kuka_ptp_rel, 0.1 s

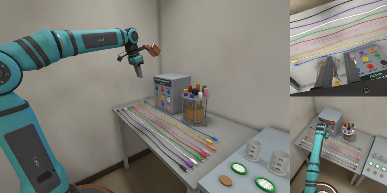R joints -39 -10 93 -1 81 24, 487 338 1122, 22 15 -97, -27 96 8, 22. Base. Camera 345 -469 1251, 19 93 -31, 97 -22 -7

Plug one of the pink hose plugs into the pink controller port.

PTP_REL {A1 -0.09, A2 -1.12, A3 2.24, A4 0.10, A5 -4.03, A6 -2.76}
